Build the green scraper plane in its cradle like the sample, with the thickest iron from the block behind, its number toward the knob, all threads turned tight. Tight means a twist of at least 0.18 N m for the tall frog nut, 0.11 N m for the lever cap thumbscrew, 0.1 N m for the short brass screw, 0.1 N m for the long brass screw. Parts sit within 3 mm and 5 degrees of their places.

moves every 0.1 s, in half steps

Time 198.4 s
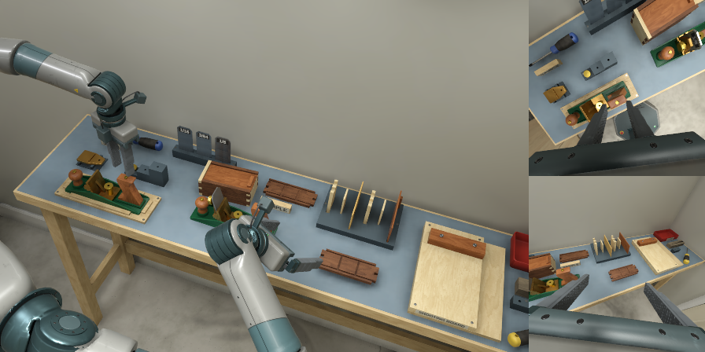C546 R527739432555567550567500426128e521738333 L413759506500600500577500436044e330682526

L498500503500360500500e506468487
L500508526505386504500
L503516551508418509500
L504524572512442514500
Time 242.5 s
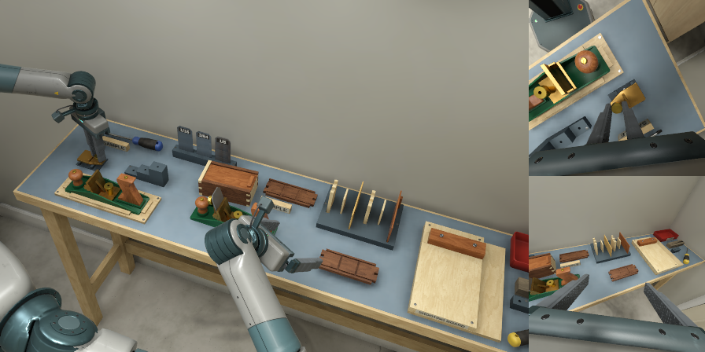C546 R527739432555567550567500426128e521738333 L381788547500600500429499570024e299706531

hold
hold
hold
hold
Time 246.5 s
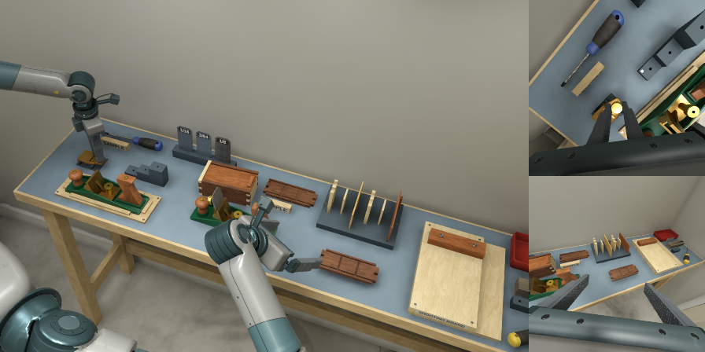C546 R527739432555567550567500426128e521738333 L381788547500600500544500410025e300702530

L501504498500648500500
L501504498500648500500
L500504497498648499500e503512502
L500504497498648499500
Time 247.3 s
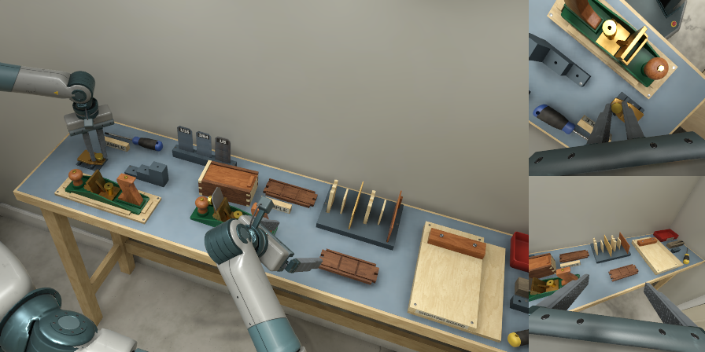C546 R527739432555567550567500426128e521738333 L381788547500600500407500464025e299704530

L500506497500648500500
L500506497500648500500e503512502
L498506496500648500500
L498506496500642500500
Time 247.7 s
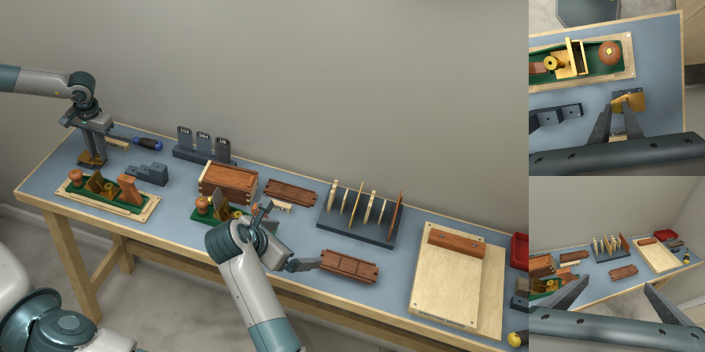C546 R527739432555567550567500426128e521738333 L382788547500600500410500544025e299706531

L498506496500602500500
L498506496500558500500
hold
hold
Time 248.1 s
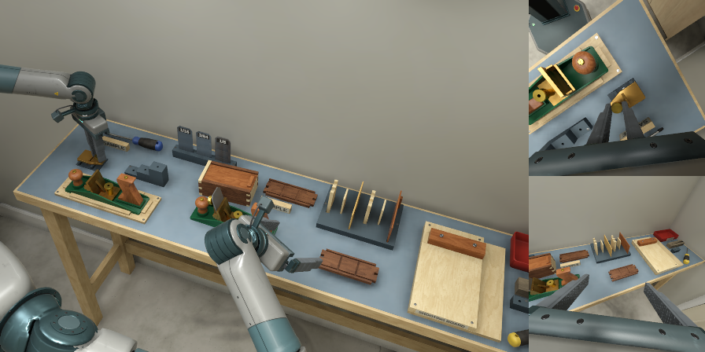C546 R527739432555567550567500426128e521738333 L382788547500600501430500571025e299707531

hold
hold
L497504498498456499510e507494501
L497502498498412499500
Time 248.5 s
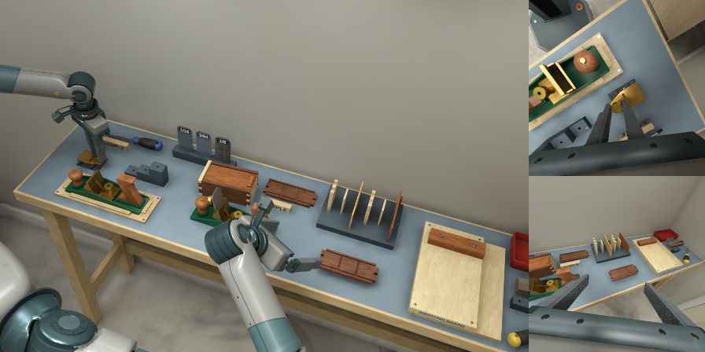C546 R527739432555567550567500426128e521738333 L382789547500600500423500564035e299707531

L498500499498374499500
L498492499500362500500
L498492499500358500500e507492501
L500494497500358500500e507492501
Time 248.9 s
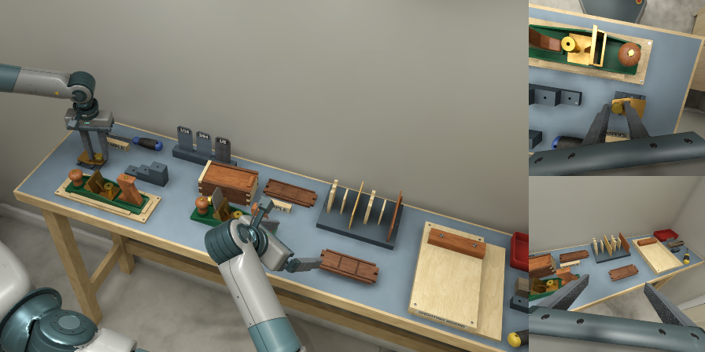C546 R527739432555567550567500426128e521738333 L382788547500600500400500493035e299705531

L500498497500358500500
L498500499500358500500e507494501
L498500499500358500500
L498498499501356498500
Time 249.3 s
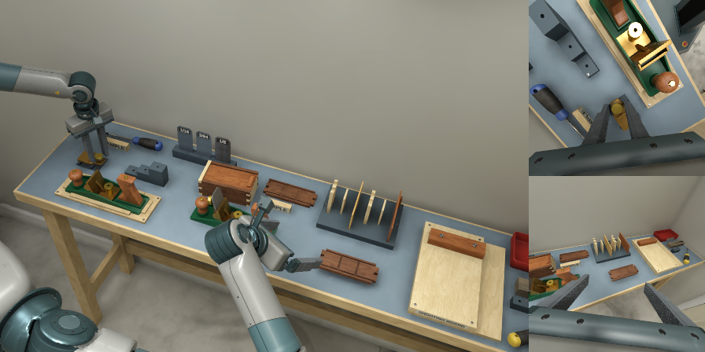C546 R527739432555567550567500426128e521738333 L382788547499600500435500424035e300704530

L498498499501356498500e506488499
L498498499501356498500
L498498499498358499500
L498498499498358499500
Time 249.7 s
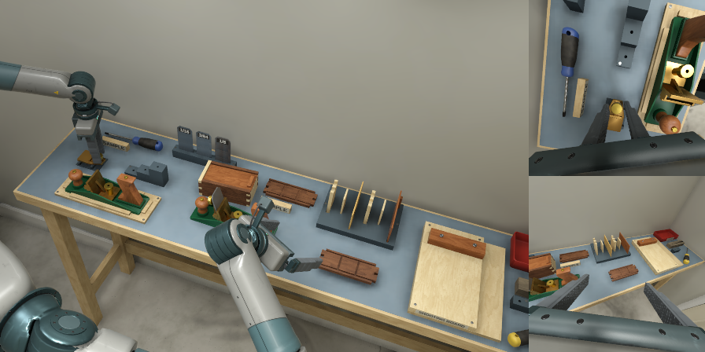C546 R527739432555567550567500426128e521738333 L382788547500600500501500400035e300703530

L498498499500358500500e506490499
L498498499500358500500
L498498499500358500500
L498498499500356500500
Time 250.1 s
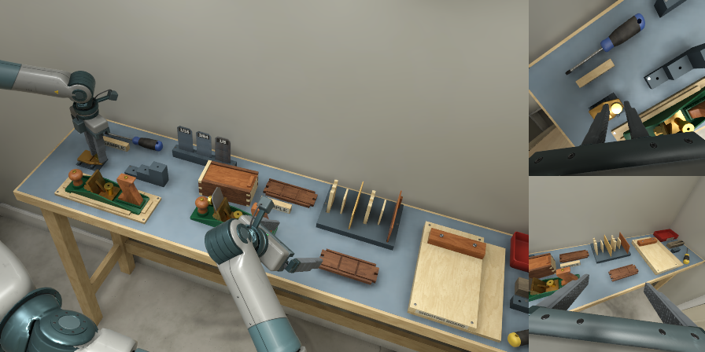C546 R527739432555567550567500426128e521738333 L382788547500600500579500438035e300701530

L498498499500356500500e510490500
L498498499500372500466
L498500499500446500500
L498500499500532500500
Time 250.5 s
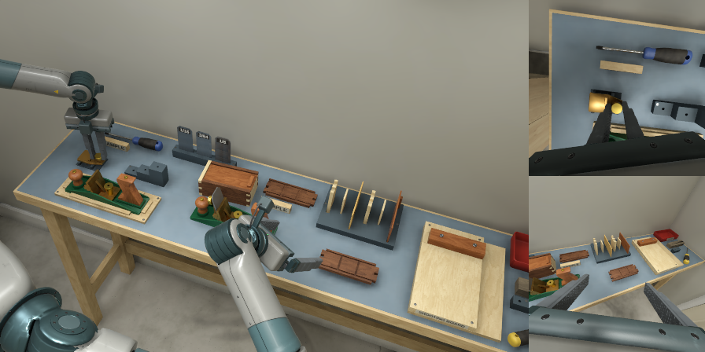C546 R527739432555567550567500426128e521738333 L381788547500600500600500492025e300700530

L500502497500600500500e503510502
L498502499500630500500
L498504499500640500500
L498504499500644500500e503510502
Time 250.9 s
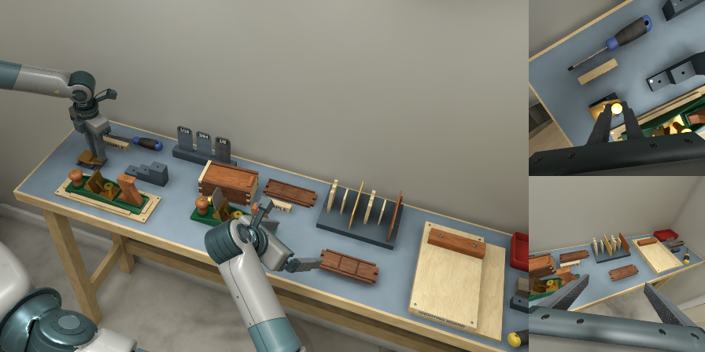C546 R527739432555567550567500426128e521738333 L381788547500600500571500429024e300702530

L498504499501644498500
L498504499501644498500
L498504499500644500500e502508501
L498504499500644500500
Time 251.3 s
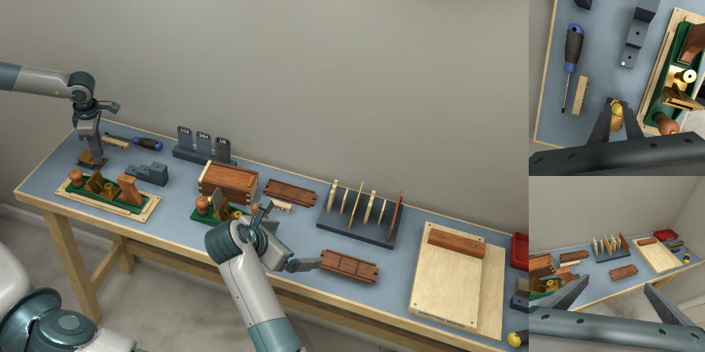C546 R527739432555567550567500426128e521738333 L382788547500600500498500400024e300703530

L498504499500644500500
L498504499500644500500
L498504499500646500500e503510502
L498504499500646500500
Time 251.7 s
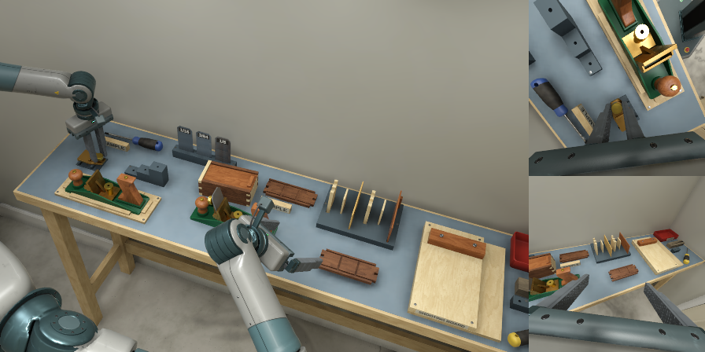C546 R527739432555567550567500426128e521738333 L382788547500600500434500425024e300704530

L498504499500644500500
L498504499500644500500e502508501
L498506499501644498500
L498506499500644497500
